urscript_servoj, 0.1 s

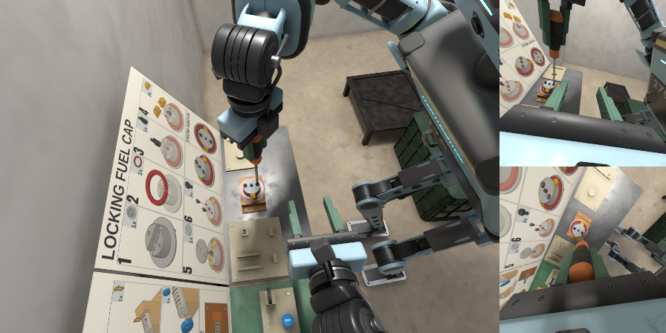R joints 156 6 -105 70 -57 91 107, 544 -3 206, 0 0 -100, -72 -69 0, 29. L joints 82 54 -36 118 -54 57 -45, 460 117 170, -1 -97 -25, -100 1 1, 54. Torso joints 290. Base. Camera 558 311 649, 0 -53 -85, -99 11 -7
servoj([2.7239, 0.1050, -1.8302, 1.2269, -0.9866, 1.5897, 1.8634]) # right
rq_move(188) # right
servoj([1.4326, 0.9437, -0.6311, 2.0511, -0.9475, 0.9929, -0.7904]) # left
rq_move(130) # left
set_torso([0.290])
set_base([0.000, 0.000, 0.0000])

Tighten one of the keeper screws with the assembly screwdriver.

servoj([2.6825, 0.1191, -1.7586, 1.2390, -1.0541, 1.6282, 1.4322]) # right
rq_move(255) # right
servoj([1.4333, 0.9433, -0.6310, 2.0503, -0.9471, 0.9937, -0.7907]) # left
set_base([0.000, 0.000, -0.0001])
